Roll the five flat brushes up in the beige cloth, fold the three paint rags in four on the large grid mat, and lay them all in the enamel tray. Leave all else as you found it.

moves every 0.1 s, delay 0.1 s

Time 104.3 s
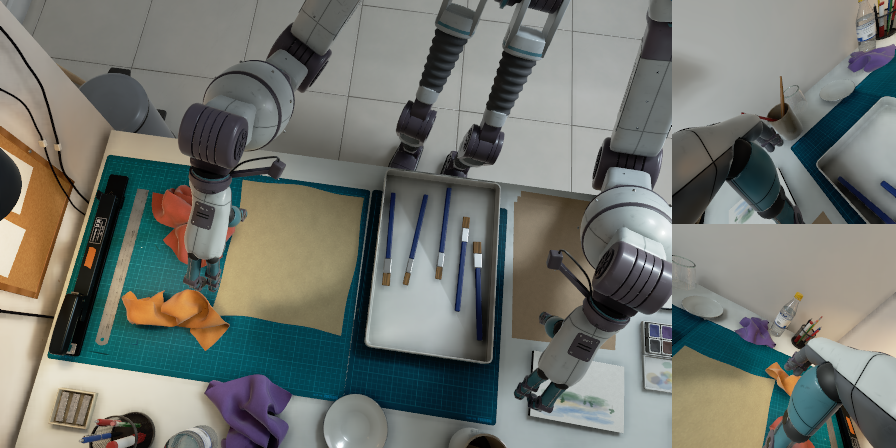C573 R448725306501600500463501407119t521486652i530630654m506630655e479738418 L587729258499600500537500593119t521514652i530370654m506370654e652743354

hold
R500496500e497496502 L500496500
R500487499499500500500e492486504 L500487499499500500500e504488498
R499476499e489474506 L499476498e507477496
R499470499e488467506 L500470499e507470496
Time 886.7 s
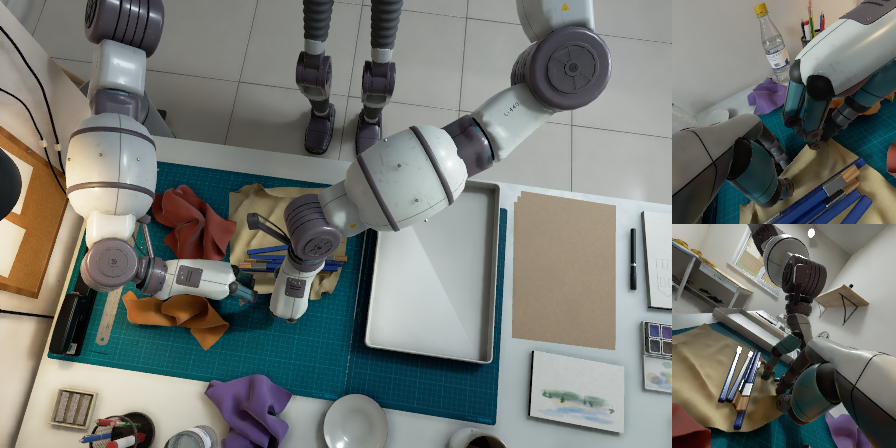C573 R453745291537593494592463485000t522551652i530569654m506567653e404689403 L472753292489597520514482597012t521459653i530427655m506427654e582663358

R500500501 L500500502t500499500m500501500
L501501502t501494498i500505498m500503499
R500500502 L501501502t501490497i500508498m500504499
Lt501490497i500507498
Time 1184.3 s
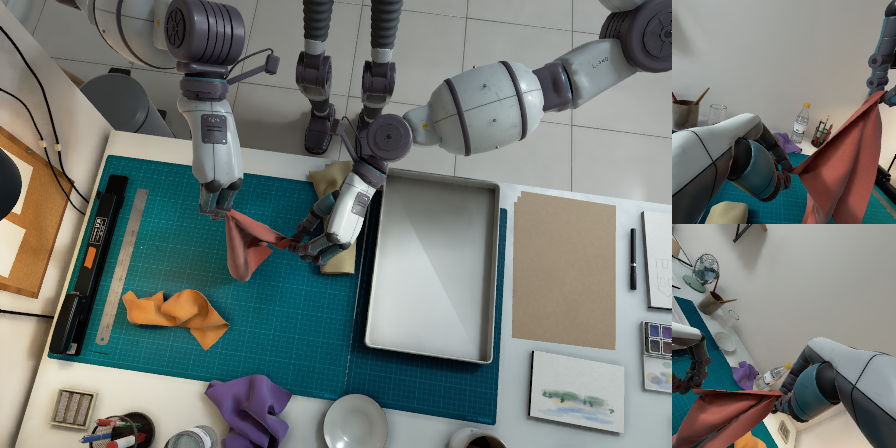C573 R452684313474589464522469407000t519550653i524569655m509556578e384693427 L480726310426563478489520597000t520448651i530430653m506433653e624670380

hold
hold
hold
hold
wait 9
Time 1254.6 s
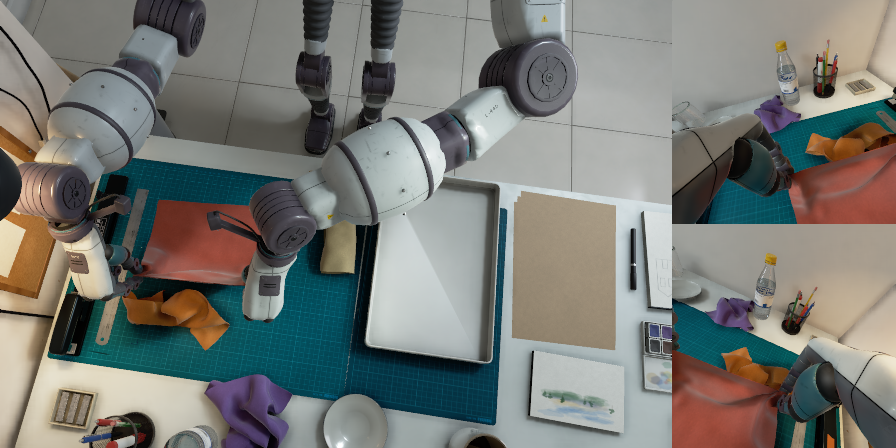C573 R404734296521596517483521404000t519551653i525568655m509556578e417709419 L458734289474594520498479598000t519451654i530439654m506440653e574673362

R501497518490496502500 L500497526491502500500e517508508
R501500518491496502500 L500499525491502500500e515509508
R501502519490497501500 L500501524490501500500e514510509
R501502521489499501500 L501501523489500500500e512510510
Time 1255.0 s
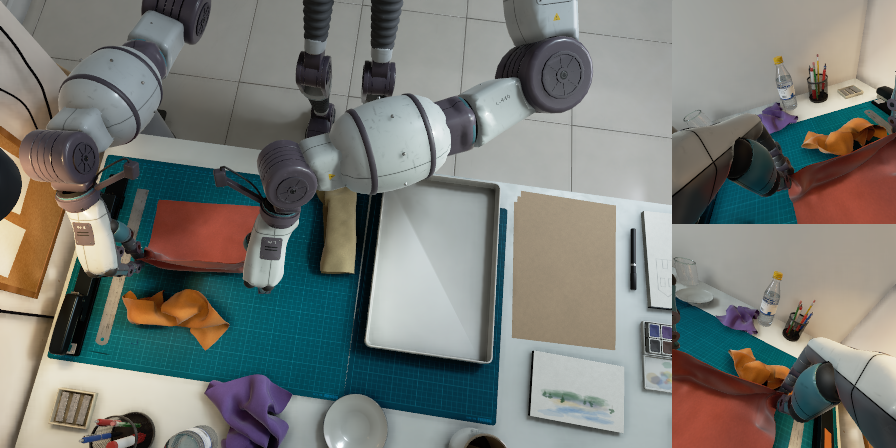C573 R404733304517598503489505401000t519551653i525568655m509556578e417716431 L459732300474596505501495600000t519451654i530439654m506440653e582676365

R502503523488500501500 L501503524489500500500e511512511
R502503524488500501500 L501503524488500500500e510512511
R502504523488500501500 L502503523488500500500
R502505522488500501500 L501503522488500500500
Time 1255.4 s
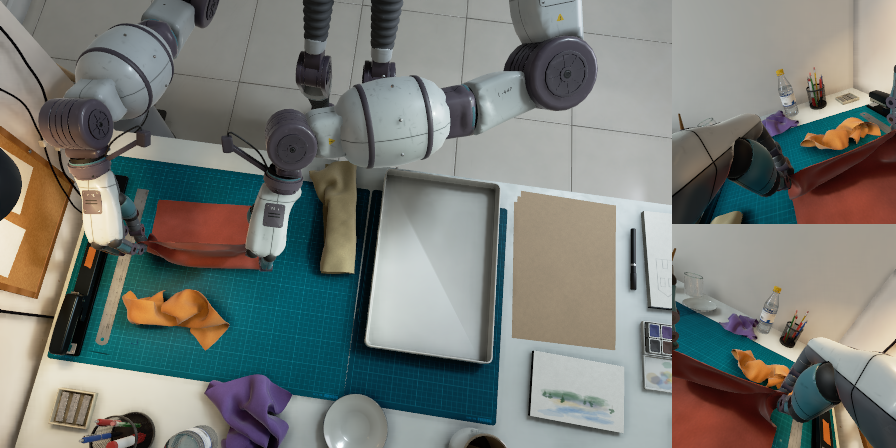C573 R405733312516598488489490401000t519551653i525568655m509556578e420723447 L459733308474596490501510599000t519451654i530440654m506440653e587681370

R502507521488500500500 L500506521489500500500
R502509521489500501500 L500509520489500500500
R502511520489500501500 L501510520488500499500e504513512
R502512520489500501500e514508538 L501510520488500500500e503513511
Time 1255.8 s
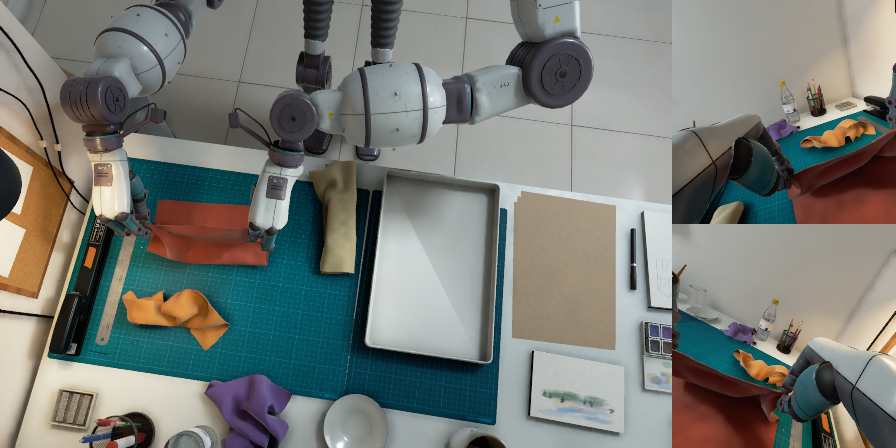C573 R405736321514594470489471405000t519551653i525568655m509556578e424728464 L460735317474593473501528596000t519452654i530440654m506440653e589687375

R502511520488500501500e513506538 L501511520489500500500e503513512
R502512519489500501500e511504537 L502512519489500500500
R501511517489500501500e508502534 L501511517489500500500
R501513515490500501500 L501513516490500500500
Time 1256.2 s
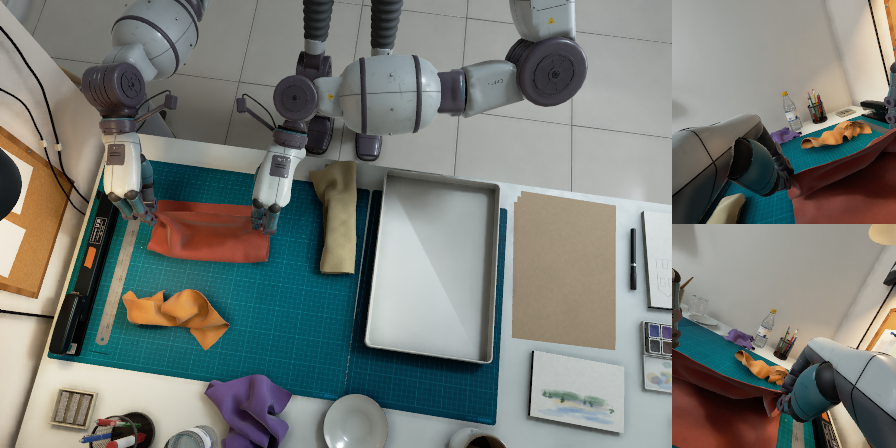C573 R406740328512589455490456411000t519551653i525567655m509556578e429730480 L461738324474587458501544590000t519452654i530440654m506440653e591692380

R501515514490500501500 L500514514490500500500
R501515513490500501500i502488496 L501513513490500500500
R501515513490500501500 L501513513490500500500
R501513513490500500500 L501513513490500500500
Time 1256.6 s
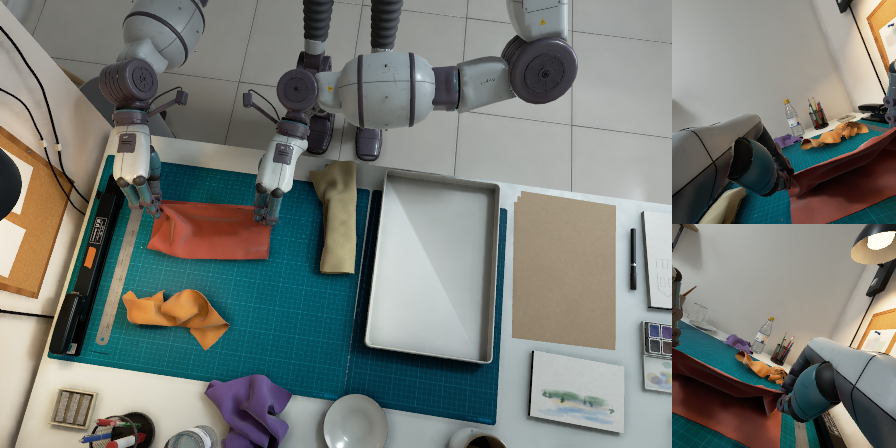C573 R406745333511582443491444418000t519550653i525567655m509556578e430730492 L461743329474580446501556583000t518452654i530440654m506440653e591698385

R501512510492500500500 L500512511492500500500e496507507
R500511507494500501500 L500510508494500500500
R500509505495500501500 L499508504495500500500
R500509505495500500500 L500510505496500500500
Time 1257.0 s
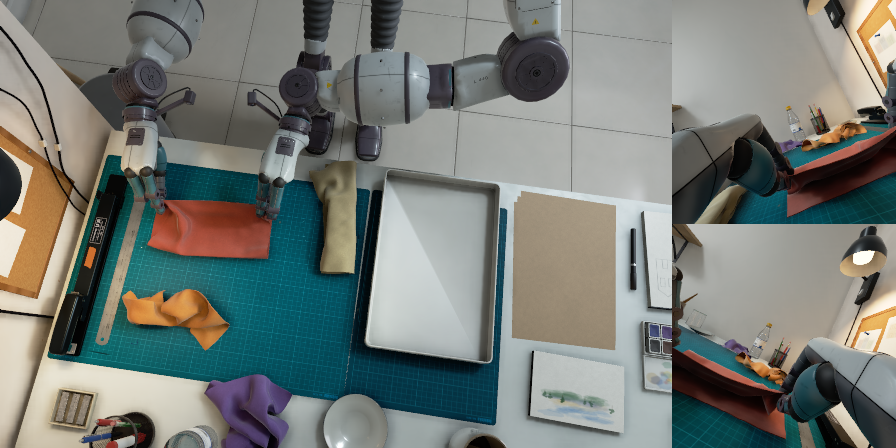C573 R407749337510575435492436424000t519550653i525567655m509556578e424727502 L461747333474574438501565576000t518452654i530440654m506440653e590701388

R501509505495499500500 L501509506495500500500
R500508505495500500500e466485510 L501507506495500500500
R499506504 L500505503
hold
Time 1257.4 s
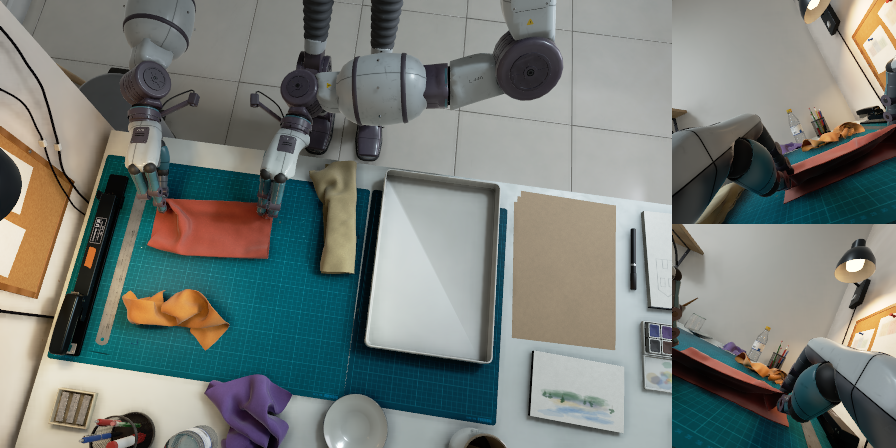C573 R407752338510571430492431428000t519550653i525567655m509556578e412722507 L461750335474570434501569572000t518452654i530440654m506440653e589703391

hold
hold
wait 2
R500499500
hold
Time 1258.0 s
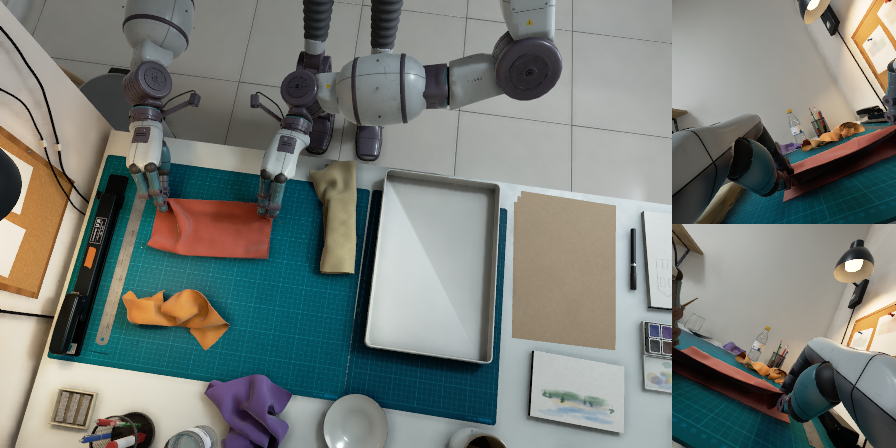C573 R407753339510571430491430429000t519550653i525567655m509556578e410721507 L461751335474570433501569572000t518452654i530440654m506440653e588704391

R500499500
hold
hold
hold
R501497499500503503500
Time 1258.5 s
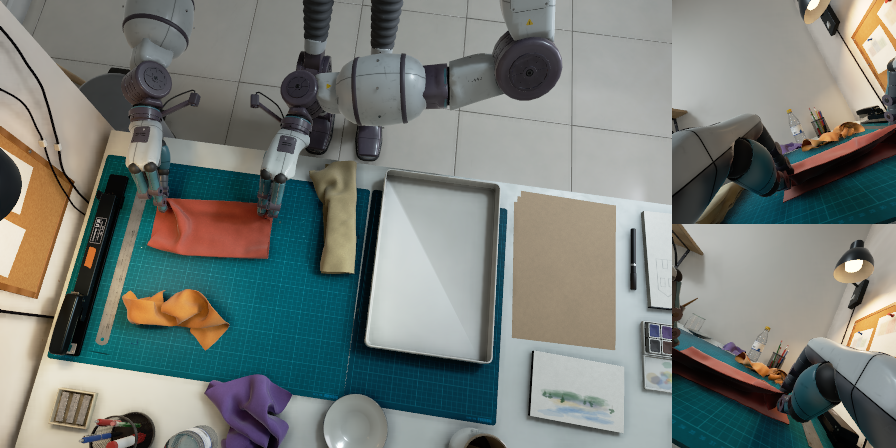C573 R407752339510571430491430429000t519550653i525567655m509556578e411721507 L461751335474570433501569572000t518452654i530440654m506440653e588704391

R502495498501506505500e563523494
R504494498501509506500e573523491
R503493498501510506500
R502494498501510506500
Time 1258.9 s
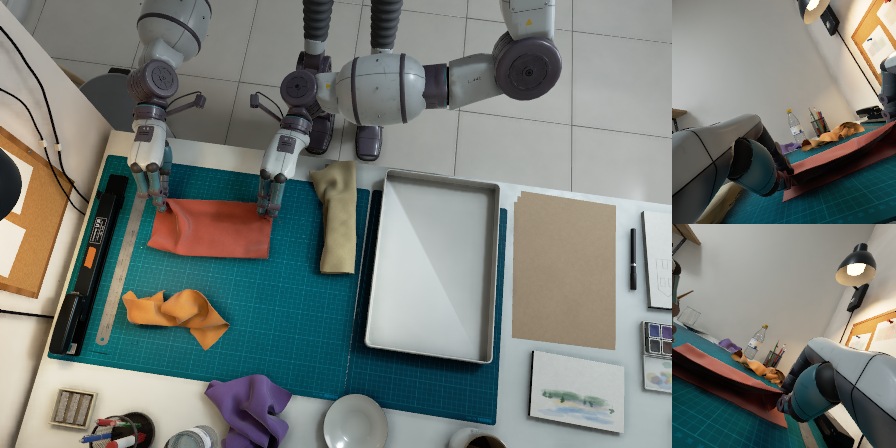C573 R407751338503571430491431429000t519550653i525567655m509556578e429727505 L461751335474570433501569572000t518452654i530440654m506440653e588704391

R501495498501509505500
R500496499t503509497i501492497m500499503 L500499500t504488496i499503499m500499500
R500498500500502502500t503503499i501497499m500498509 L500498500t503492497i500499500m500498500
R498499501t503495500i500504500m500499508 Lt503499499i500490502m500493501
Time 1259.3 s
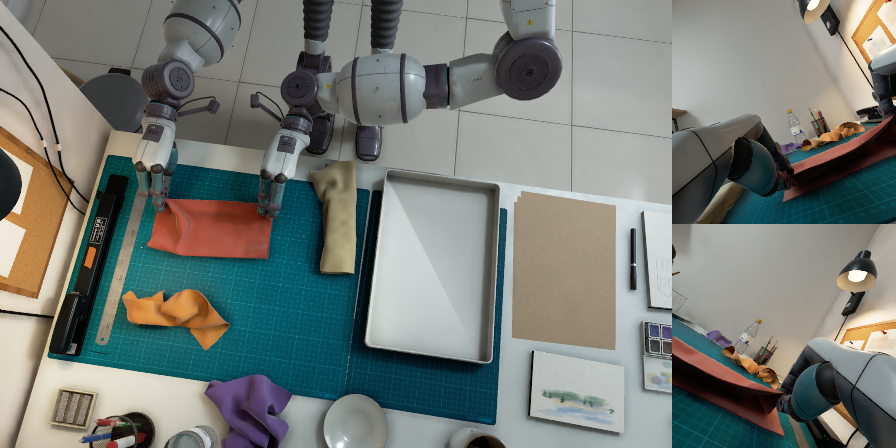C573 R407749338489572431487431429000t519550653i525567655m509556578e451731500 L461751335474570433501569572000t518452654i530440654m506440653e588703391

R498499500t503497500i500501500m500499510 L499498500t503496499i500493502m500496501
Rt503494500i499505500m500500507 L500498500t504499499i500492500m500494501
R500498500t500497500i499502500 L501498500t504497499m500499500
R499499504t500495500i499505500 L501498503t504502500i500492497m500496500
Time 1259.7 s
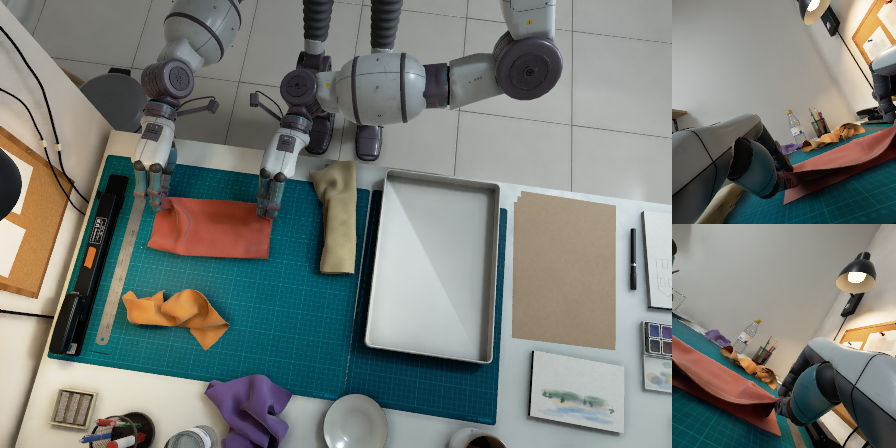C573 R406748338488572431487430429000t522546653i525570655m509554591e451731500 L461750335474570433501569572000t520451653i530434656m506434654e588703391

R499499508t500498500i500502500 L502498507t503501500m500498500
R498499511t500496500i500505500 L502498509t501505500i500493499m500495500
R499499511t500498500i500502500 L502498509t499504500i500499501e502500500
R499499510t500495500i499504500 L502498509t498507500i500498501m500494500
